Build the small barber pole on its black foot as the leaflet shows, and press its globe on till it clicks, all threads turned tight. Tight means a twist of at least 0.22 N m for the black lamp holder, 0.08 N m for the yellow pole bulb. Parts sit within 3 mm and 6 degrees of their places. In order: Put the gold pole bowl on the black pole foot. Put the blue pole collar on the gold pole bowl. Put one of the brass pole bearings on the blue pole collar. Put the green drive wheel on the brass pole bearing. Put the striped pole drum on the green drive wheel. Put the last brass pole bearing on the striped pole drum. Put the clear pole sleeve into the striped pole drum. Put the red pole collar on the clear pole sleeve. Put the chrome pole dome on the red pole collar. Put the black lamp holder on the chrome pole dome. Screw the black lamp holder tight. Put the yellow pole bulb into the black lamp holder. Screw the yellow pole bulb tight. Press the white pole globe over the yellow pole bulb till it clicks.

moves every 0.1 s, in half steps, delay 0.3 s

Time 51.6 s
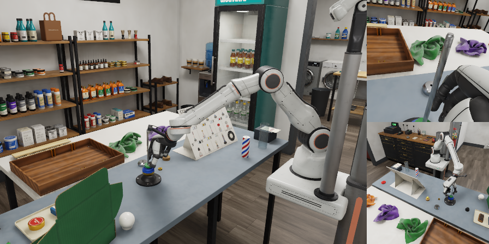C518 R468649563460592495487500599029t523531655i523602657m509562605r486558592l470555583e593546543

R603474544500532494500
R603480544500532494500
R605484545500532494500
R604488546500532494500
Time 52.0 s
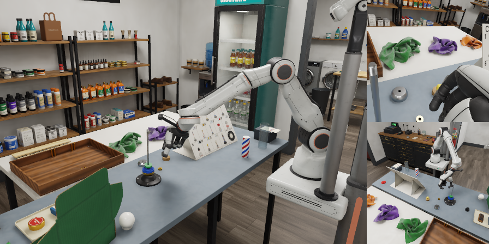C518 R488642573462592503508500600030t523531655i523602657m509562605r486557594l469556585e604537545

R604490548500532494500
R604490548500532494500
R604492548498532494500
R604496548498532494500
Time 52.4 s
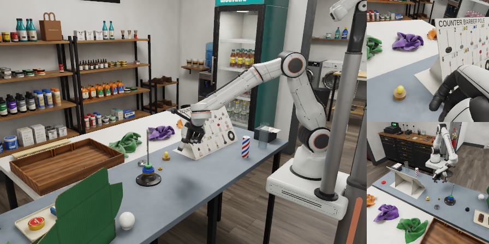C518 R507640582465593510528500596030t523531655i523602657m509562605r486557594l469556585e615531547

R604498546498532494500
R604498548500532494500
R602498548499532492500
R602498548497532492500
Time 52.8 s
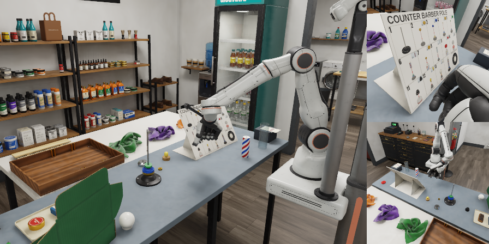C518 R529639593471594515549501587030t523531655i523602657m509562605r486557594l469556585e625527549

R602498548498532494500
R605498550499534496500
R602496548499532496500
R602496548498532494500
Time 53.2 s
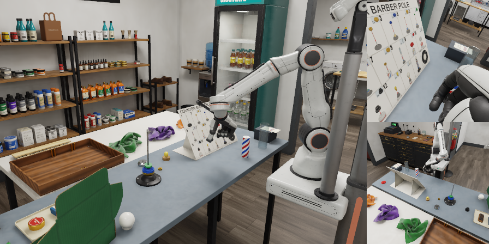C518 R551638604478596520568501574030t523531655i523602657m509562605r486557594l469556585e634525551

R602496548496532495500
R601498551496532495500
R603498550498532494500
R595498545499530496500
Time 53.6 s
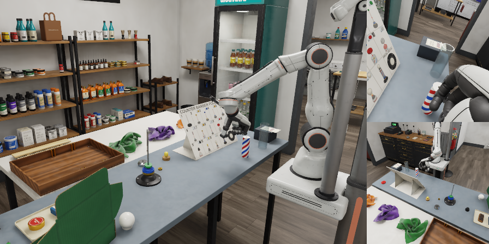C518 R576638616485597521584501554030t523531655i523602657m509562605r486557594l469556585e643524551

R577496536499526496500
R556498527501518496500
R531500514501510497500
R510500505501504497500
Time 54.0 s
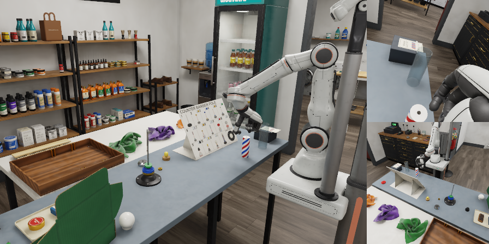C518 R594637625490597521593501536030t523531655i523602657m509562605r486557594l469556585e648523550

hold
hold
hold
hold
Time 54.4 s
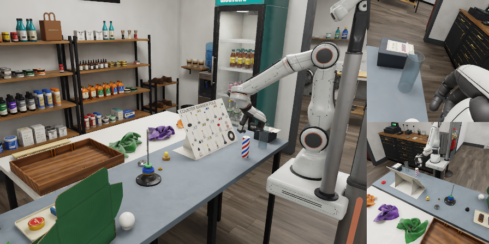C518 R597637626492597522594500534030t523531655i523602657m509562605r486557594l469556585e648523550

R501500502
hold
R500500500
R500500500
hold
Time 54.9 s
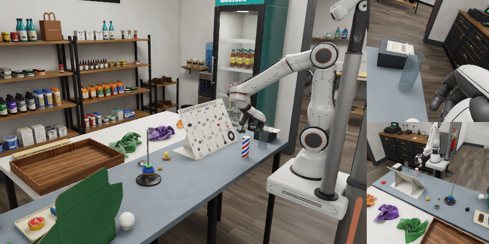C518 R597637626492597522594500534030t523531655i523602657m509562605r486557594l469556585e648523550

hold
R498514507
R497528514
R495536515
R496534512
R497532510
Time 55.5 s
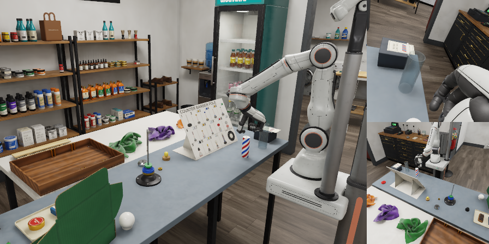C518 R596640627493597522594500533030t523531655i523602657m509562605r486557594l469556585e645524552

R501530508
R501524504
R501520502t500503500i500497500
R500512500t501509500i501492500
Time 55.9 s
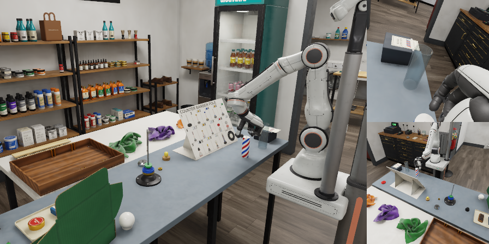C518 R595647630493597522594500533030t523531655i523602657m509562605r486557594l469556585e640524556

R502506499t501512500i501489500
R502502499t501505500i501494500
Rt500499499i500498499
Rt500502498i501495497m500500497r500501497l501500498
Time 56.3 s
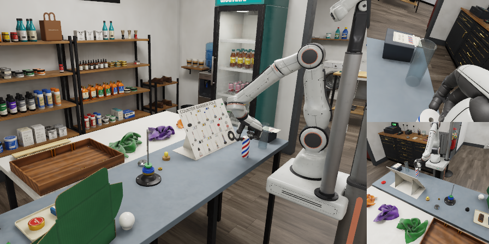C518 R595651630493597522594500534019t524538655i524595657m509562605r486557594l469556585e638525557

Rt500507497i501492496m500499495r500500496l501501496
Rt500508497r500500496
Rt501510497i502491497m500500495r500500496l501501496
R500496500m500500495r500500496l501501497
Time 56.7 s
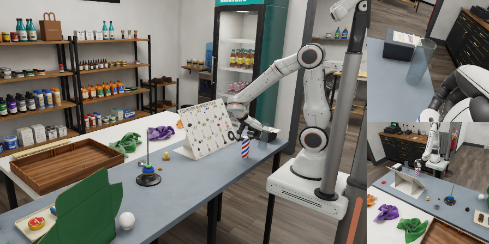C518 R595651630492597522594500534019t524537655i524594656m509562603r486557592l470556583e638525557

R495480498500498500500t501509498m500500496r500501496l501501497
R487460494500494500500i501491497m500500496r500501496l500501497
R469442484500488500500m500500496r500501496l500500497
R448436472500480500500m500500496r500501496l500501497
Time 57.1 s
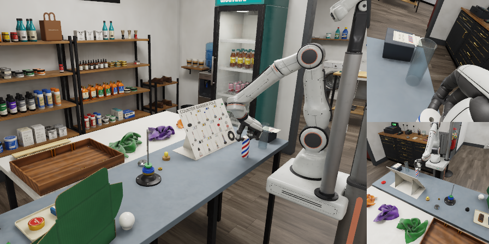C518 R594650630492597522594500534018t524538654i525593656m509561596r486558586l470558578e638525556

R431434463500474500500m500501497r499501497l500501497
R424440461500472500500
R417446459498470501500m500502498r499502498l500501498
R417454459498468501500
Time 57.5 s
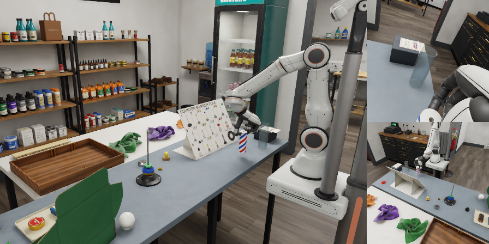C518 R584637624490597521589499546018t524538655i524593656m509562591r486559581l469559574e644524552

R417454459499468503500
R416454456499468503500
R414456456499468503500
R412458457498468501500
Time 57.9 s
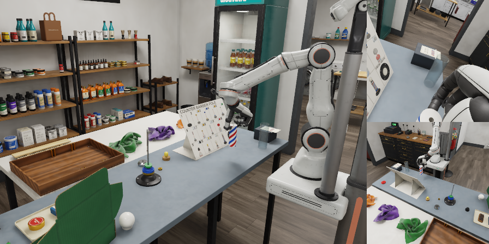C518 R566626615485597518576499565019t524538655i524593656m509564589r485560580l469560572e644524550

R412458457498468501500
R414460456499468503500
R415462458499468503500
R412460457499468503500
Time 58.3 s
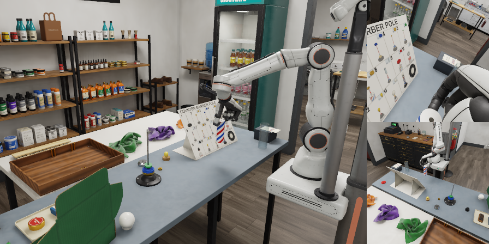C518 R547616605482597514559499581019t524538655i524593656m509564589r485560580l469560572e640524550

R410460458499468503500
R412462457499468503500
R414462456499468503500
R414462456499468504500
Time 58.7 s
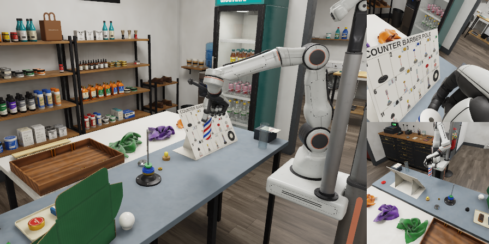C518 R530609596480598510541499591019t524538655i524593656m509564589r485560580l469560572e633525549

R412462457499468504500
R412460457499468503500
R412460457499468503500
R414460456499468504500
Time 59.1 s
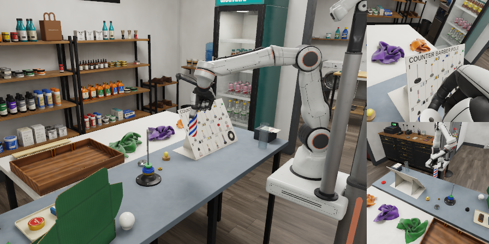C518 R508600585478597504516499599019t524538655i524593656m509564589r485560580l469560572e625527548

R412460455499468504500
R414462456499468503500
R414462454499468503500
R419464457499470504500
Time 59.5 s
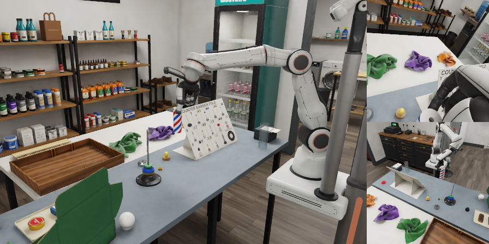C518 R492593576478598500496499600019t524538655i524593656m509564589r485560580l469560572e615531547

R437472465498476505500
R456478478498482505500
R480488490499490503500
R495494498
